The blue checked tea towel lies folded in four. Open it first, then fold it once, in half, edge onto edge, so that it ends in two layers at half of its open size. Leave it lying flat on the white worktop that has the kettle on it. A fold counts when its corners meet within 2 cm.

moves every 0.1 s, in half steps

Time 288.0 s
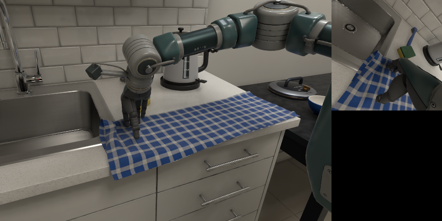C526 R480584389507598483466519592086t515496624i521597626m504598625r487597622l472598606e564514396

R494506504496502498500
R489506508
R488504507498502499500m500506500
R488504507497502501500m500505500
R488504507497504501500m500504500
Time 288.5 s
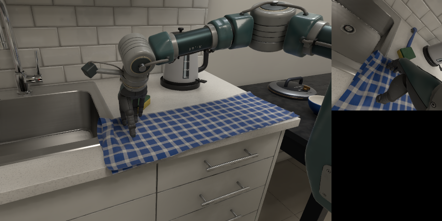C526 R477584391507598482468519593087t515496624i521597626m504600625r487597622l472598606e562515395

R487504509m501503500
R488504507498502499500m501502501
R488504507498502499500
R488504507498504499500m501501500
R488506506m501501500
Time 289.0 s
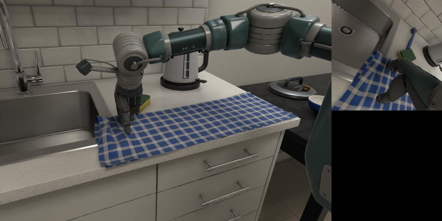C526 R474584394507598482471520594087t515496624i521597626m504599626r487597622l472598606e559516393

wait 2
R501504498
Rm501501500
hold
R500494500497494501500
R499484502499486502500e513504511
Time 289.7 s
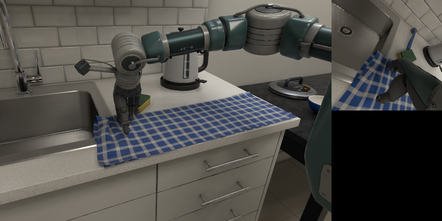C526 R473584394507598481470520593086t515496624i521597626m504598625r487597622l472598606e559516392

R499482506501474503500m501500500e515522519
R499490506502466501500m500499500e521538521
R499496506502460501500m499498500e521548521
R496498505503460504500
R489500504503462504500e513524511
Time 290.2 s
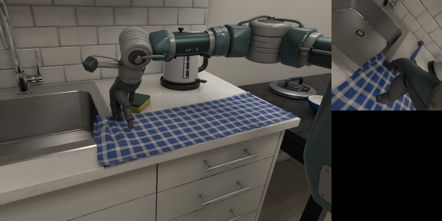C526 R472581396511598485445518581086t515496624i521597626m504598625r487597622l472598606e564524397

R480502499502464501500e499516502
R475506492500474500500
R469502485500486500500
R468502482
R468500482
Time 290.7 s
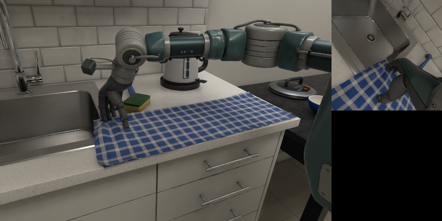C526 R466582395513598489430518569086t515496624i521597626m504597625r487597622l472598606e560526394

R470502483
R471502482
R471500482
R473496482
R486488484
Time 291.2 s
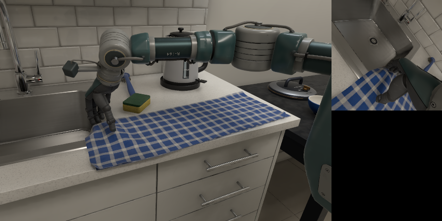C526 R458582391513598488430518570086t515496624i521597626m504597625r487597622l472598606e553526387

R498476486
R510470489
R513468491
R515468492
R514466489
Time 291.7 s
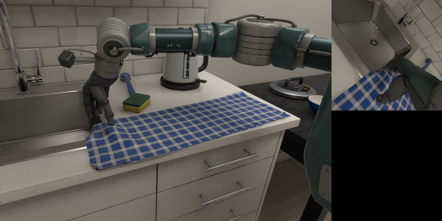C526 R459575389513599489430517570086t515496624i521597626m504597625r487597622l472598606e553522387

R514466489
R513468491
R510480494
hold
hold
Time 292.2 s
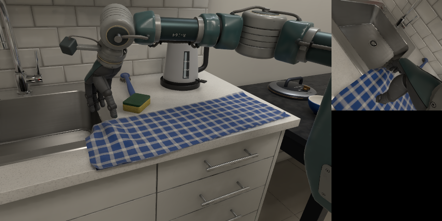C526 R461570387513598489430517570086t515496624i521597626m504597625r487597622l472598606e555519389

hold
hold
hold
R505500498
hold
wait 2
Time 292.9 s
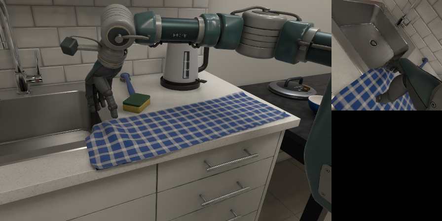C526 R462570387513598488430517570086t515496624i521597626m504597625r487597622l472598606e555519389

R513498469505498507500
R525496439512496512500
R536496417514496516500e520494519
R539500415516496517500
R541514415518494518500e507508508
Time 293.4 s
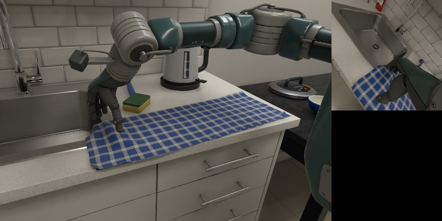C526 R468570371502600500427501568086t515496624i521597626m504597625r487597622l472598606e559517393

R542526423517494519500e504528506
R539536432515494519500e502548505
R536540444514494518500
R531536455513496515500
R525528463510496512500
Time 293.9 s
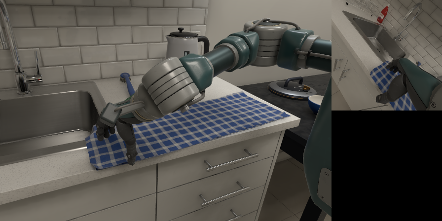C526 R476578356486598512425481564086t515496624i521597626m504597625r487597622l472598606e560524393

R515516478505498507500
R506506492
hold
R501500498
hold
hold
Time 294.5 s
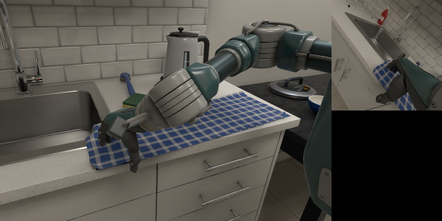C526 R477580354484598514425479563086t515496624i521597626m504597625r487597622l472598606e559525393

R496502485501500498500e490518493
R492504471499500497500e485536486
R490504462497500496500e481552480
R491504464e482550478
R492508467499500497500e482532478
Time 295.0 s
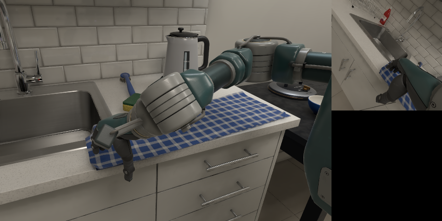C526 R475581347486598512425481563086t515496624i521597626m504597625r487597622l472598606e555534389

R492516470499500497500e482522478
R493522477e489516486
R496530485e496534489
R499530493e503540495
R501526494e504540495
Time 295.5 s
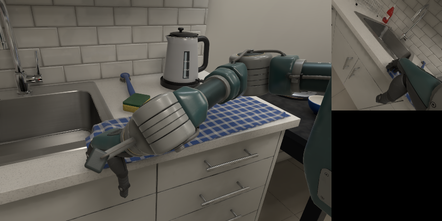C526 R473587343487598512424483563086t515496624i521597626m504597625r487597622l472598606e553541385

R502514496
hold
R501500498
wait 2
R505476503
R508454511
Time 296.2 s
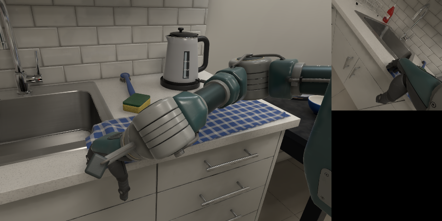C526 R473588343487598512424482563086t515496624i521597626m504597625r487597622l472598606e553543385

R516450526
R525464541
R526474546
R521480539
R512488521
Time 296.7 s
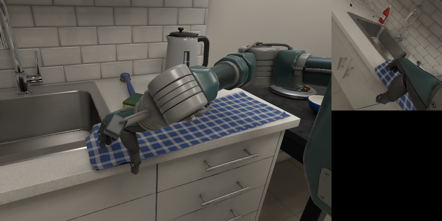C526 R478579352487598512425482563086t515496624i521597626m504597625r487597622l472598606e559538392

hold
hold
R501500498
hold
R499502493
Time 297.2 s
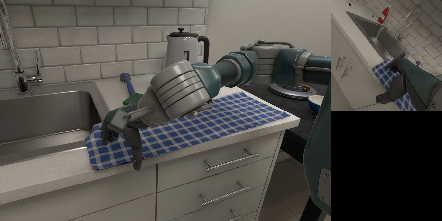C526 R479578353487598512424483563086t515496624i521597626m504597625r487597622l472598606e560537393

R492508480e488510488
R486512469e481516480
R484514464
R485512466
R484514468
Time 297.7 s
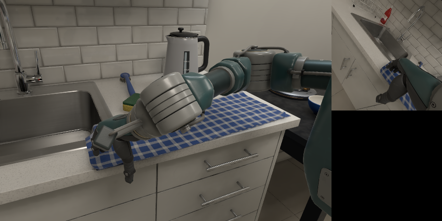C526 R475581346487598512424483563086t515496624i521597626m504597625r487597622l472598606e555540388

R489518472
R493526479
R498532486
R499536488
R501532489e501526494
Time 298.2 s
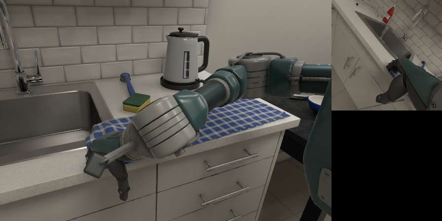C526 R473589342487598512424482563086t515496624i521597626m504597625r487597622l472598606e552542384

R502526492e504532495
R503520495e504528495
hold
hold
Rm500502501
hold
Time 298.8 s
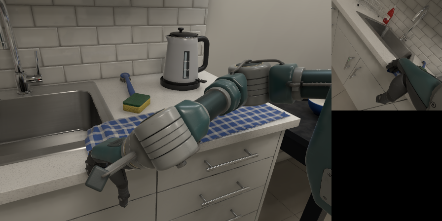C526 R473590340486598514425480563085t515496624i521597626m504596625r487599621l472598606e552547383

hold
R501508503m500503500
R503500495493500497500
R507488486491500496500m500503500r501498501
R507468486491500496500
R510452494
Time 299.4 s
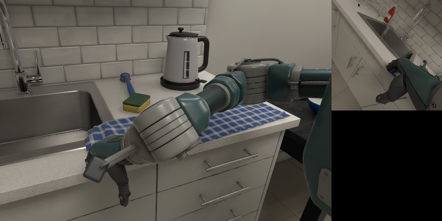C526 R474587339488599509424485564087t515496624i521597626m504599625r488597622l472598606e552546383

R512458517m500499500r500501500
R514474540
R514484554
R514486554m500499500
R514488549
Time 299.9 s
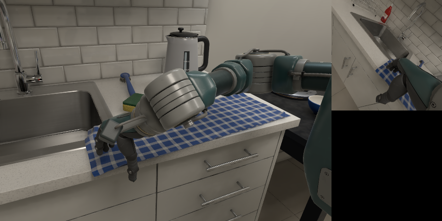C526 R477581349488599509424485564086t515496624i521597626m504598625r488598622l472598606e557542390

R512490544e527470531
R508494529e518470522
hold
hold
hold
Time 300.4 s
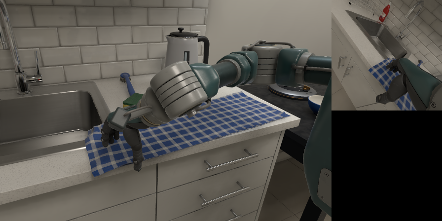C526 R479580354488599509424485564086t515496624i521597626m504597625r488598622l472598606e561537394

hold
R522488519500512500500t500507500i500495500m500494500r499496500l500496502
R547478541498524499500t500513500i500490500m500489500r499490500l501491504e526476524
R565470558497534501500t500513500i500489500m500488500r500489500l501490503e539458534
R571468564497538501500t500513500i500490500m500488500r500489500l500489502e546444538
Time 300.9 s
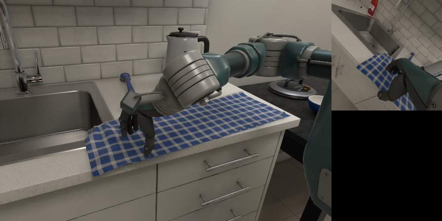C526 R488576363489599509437486576063t515508624i521587626m504586625r487588622l473588609e566533398

R574470567498540499500t500512500i500489500m500488500r500489500l500489500
R577472566496540498500t500511500i500489500m500488500r500489500l500488500
R579478561496540498500t500499500i500497500m500500499r500493500l500495500e558410528
R583482558496540500500t501510499i500495499m500497499r500493500l500496500e561382521
R586488557498540499500t500499500i500497500m500497500r500497500e562398514
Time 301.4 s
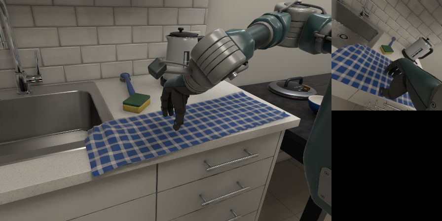C526 R509570379492599509467489594041t515520624i521576625m504576625r487575622l473576609e580515405

R588498552496540498500t500503500i500495500m500496501r500497500l500497500e566446519
R587498554496540498500t500501500i500499500m500500501e566454514
R588500552496540498500t501520496i500490498m500497499l500499500e566440505
R588500552496538498500t500501500i500499500m500498500e570444503
R589498550496538498500t500507499i500495499m500496499e574454503
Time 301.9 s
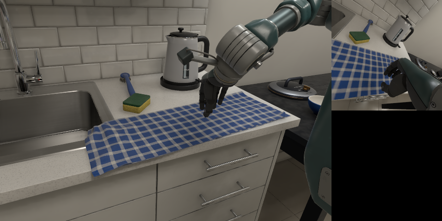C526 R532569392495600507500493600026t515529623i521569625m504572625r487573622l473574609e597500408

R588498552496540500500t499490502i500504501m500500501e575464501
R588498552496540500500t500494501e578476500
R588498552496540498500e581498506
R589500550496540498500e582506504
R588500552496540498500e580486492
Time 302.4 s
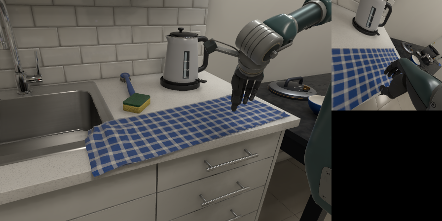C526 R555569406496600505535497594035t515522624i521571625m504572626r487573622l473574609e617496409

R586498551496540498500e579484487
R586496551496540498500e581498488
R588500552496540498500e584514492
R588506552496538500500e581520488
R587508549497538501500
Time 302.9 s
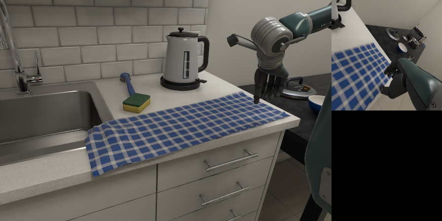C526 R578570419497600501565501576035t515522624i521571625m504572626r487573622l473574609e638496405

R584516547498538499500
R579522543498538499500
R568526538496534498500
R560524531496530498500
R550522524498524499500
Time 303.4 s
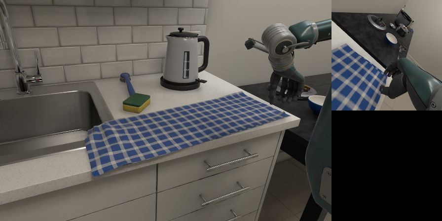C526 R597576429498600499584502554035t515522624i521571625m504572626r487573622l473574609e652503402

R541518520500520500500
R524510510500512500500
hold
R499500497
hold
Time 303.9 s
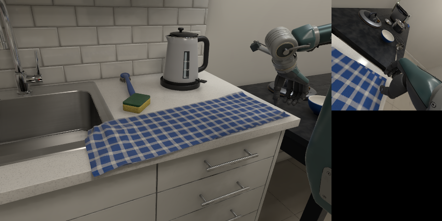C526 R601578431498600499588503547035t515522624i521571625m504572626r487573622l473574609e656505401

hold
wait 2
R495498497
Re496492500
R497498496
hold
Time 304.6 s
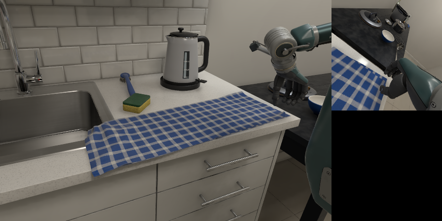C526 R601578431498600499588503547035t515522624i521571625m504572626r487573622l473574609e655504401

hold
R499498497
R499508497
R499524497
R502534496
R502534496
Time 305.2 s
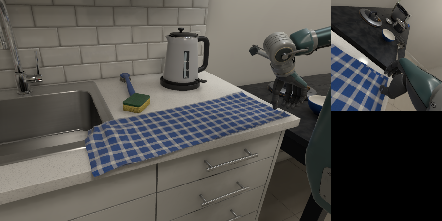C526 R601582431498600499588502548035t515522624i521571625m504572626r487573622l473574609e655506402

R502524496
hold
R499502497
hold
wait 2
R499502497
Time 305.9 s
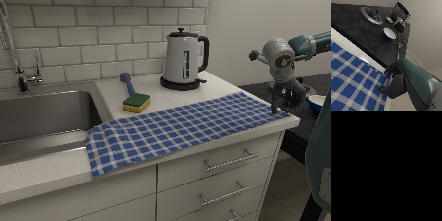C526 R601585431498600499588502548035t515522624i521571625m504572626r487573622l473574609e654508402

R499508497
R499512497
R498512499
R499498497
Rm500501500
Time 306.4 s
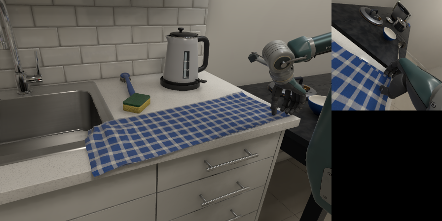C526 R601586431498600499588502548035t515522624i521571625m504572626r487573622l473574609e654508403

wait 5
R499500497
hold
R499502497i501501500
hold
hold
hold
hold
R498502499501500498500
Ri500501500
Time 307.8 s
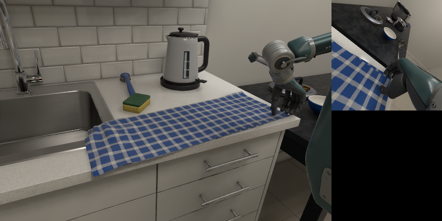C526 R601587431498600499588502547035t515522624i521572625m504572625r487573622l473574609e654508403

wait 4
Ri500499500
hold
R499500497
hold
hold
hold
R499502497499500502500m500500501
hold
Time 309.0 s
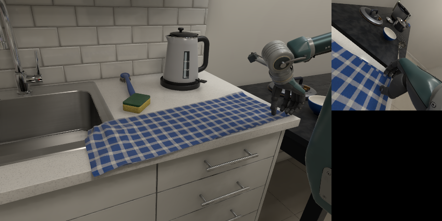C526 R601587431498600499588502548035t515522624i521572625m504572625r487573622l473574609e654508403

hold
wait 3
Rt501511500
hold
hold
hold
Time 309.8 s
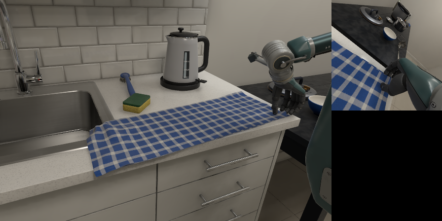C526 R601587431498600499588502548026t516530625i521572625m504572626r487573622l473574609e654508403

R499502497
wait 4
R501490498
R503478499
R500462504
R497456507
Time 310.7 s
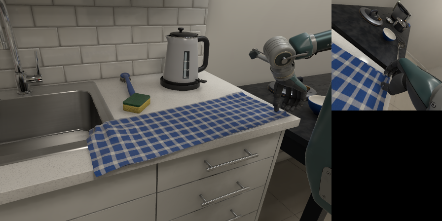C526 R602583432498600499588503548025t516532624i521572625m504572626r487573622l473574609e655507402

R495458511
R497474507
hold
R499498497
Rt499495500i500497500m500496499r500496500l500497500
